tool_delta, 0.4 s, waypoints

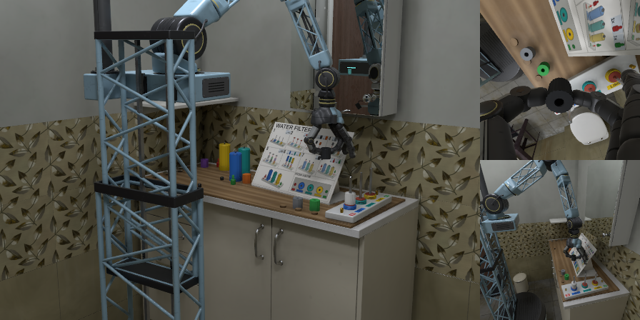R 317 415 2102, 0 100 1, 94 0 33, 30, tips 0 -28 157, 30 100 175, 0 25 160, -30 94 176. Base. Camera 1493, 0 20 98, 100 0 0

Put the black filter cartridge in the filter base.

R420606529501501526485t500505498i500500500m500491497r500500500 B500500500
